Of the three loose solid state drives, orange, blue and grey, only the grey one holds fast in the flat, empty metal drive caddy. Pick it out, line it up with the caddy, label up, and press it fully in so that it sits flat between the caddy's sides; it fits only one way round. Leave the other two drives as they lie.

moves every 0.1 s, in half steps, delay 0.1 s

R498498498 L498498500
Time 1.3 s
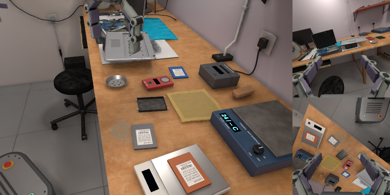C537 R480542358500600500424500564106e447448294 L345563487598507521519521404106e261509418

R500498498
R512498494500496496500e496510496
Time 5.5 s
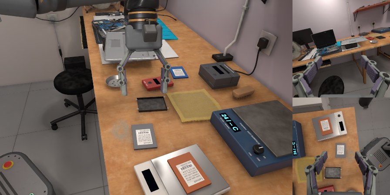C537 R497568353504594466401500487082e430505323 L345563487598507521519521404106e261509418

R500522498e500524500 L498522498e502526500
R498540500e500542500 L500540498e502542500
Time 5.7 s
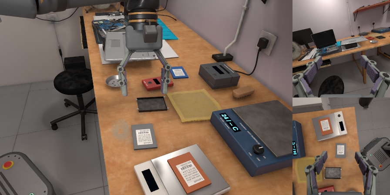C537 R497568353504594466401500487082e430505323 L345564487598507521519521404106e261509418

R498556500e498554502 L500556500e506556500
R498568500e498562506 L500568500e512566502
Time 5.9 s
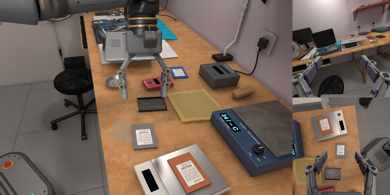C537 R497572353504594466401500487082e430508323 L345567487598507521519521404106e261511418

R498566498e498562504 L498568500e508566502
R498564498e498562504 L498566498e506564500
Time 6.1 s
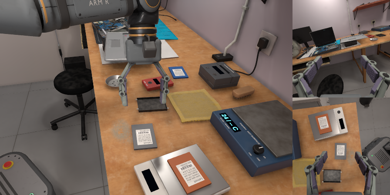C537 R497578353504594466401500487082e430515324 L345574487598507521519521404106e262519418

R498560498e500560502 L498562498e502562500
R498558498e500560500 L498558498e500560500
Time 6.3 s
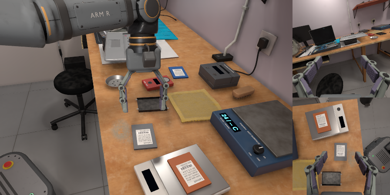C537 R497582353504594466401500487082e430517324 L345578487598507521519521404106e262521418

R498558498e500560500 L498556498e500560500
R500556500e500560500 L498556500e500560500
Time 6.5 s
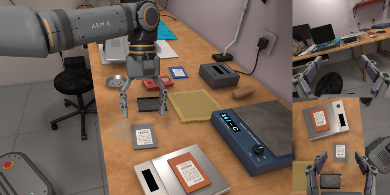C537 R497588353504594466401500487082e430524324 L345583487598507521519521404106e262528418

R500558500e500560502 L498558500e500560500
R500556500e500560500 L498558500e500560500
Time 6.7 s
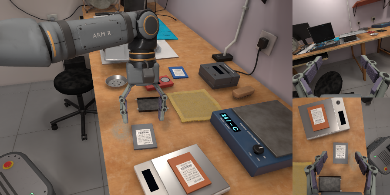C537 R497591353504594466401500487082e430526324 L345587487598507521519521404106e262530418

R498548500e502558498 L498550500e494556500
R498534498e502548494 L500534498e490544500
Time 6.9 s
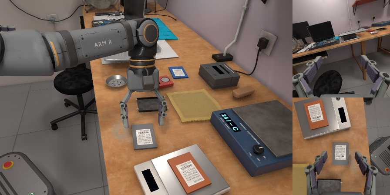C537 R497596353504594466401500487082e430531324 L345591487598507521519521404106e262535418

R498518498
L498506498
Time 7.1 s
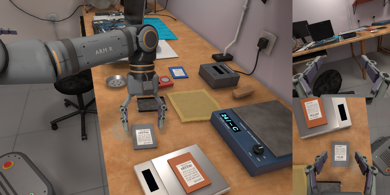C537 R497599353504594466401500487082e430536323 L345594487598507521519521404106e261540418

hold
hold
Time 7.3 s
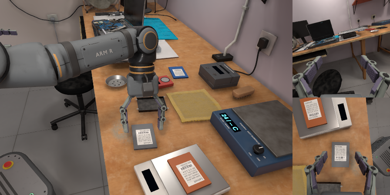C537 R497599353504594466401500487082e430537323 L345595487598507521519521404106e260540418

hold
hold
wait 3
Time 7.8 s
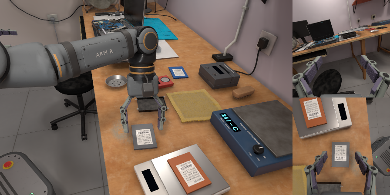C537 R497599353504594466401500487082e430537323 L345595487598507521519521404106e260540418

R500502500
R500508500500500500495
R500516500
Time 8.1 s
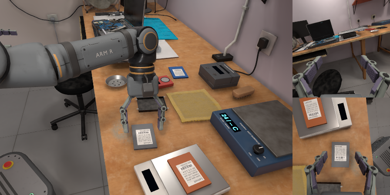C537 R497600353504594466401500487082e430537324 L345595487598507521519521404106e260540418

R500522500502500500494
R500526500
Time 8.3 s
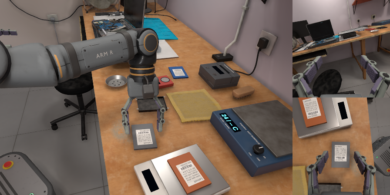C537 R497601353504594466401500487076e430537324 L345595487598507521519521404106e260540418

R500526500
R500520502500500498500
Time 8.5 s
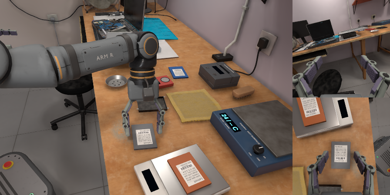C537 R498603353504594467401500487076e430537325 L345595487598507521519521404106e260540418

R500514500
hold
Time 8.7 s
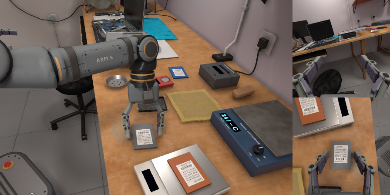C537 R498605353504594467401500487076e430538326 L345595487598507521519521404106e260540418

hold
hold
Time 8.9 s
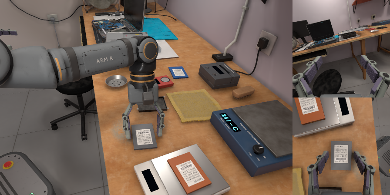C537 R498605353505594466401500487076e430538326 L345595487598507521519521404106e260540418

R498498500500500500460
R498498500500500500460
R498498500500500500460
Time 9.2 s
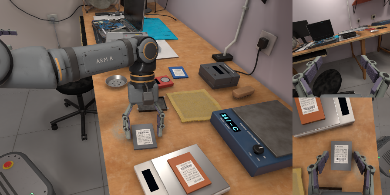C537 R498605353505594466401500487076e430538326 L345595487598507521519521404106e260540418

R500498498500500500460
R500498498500500500460
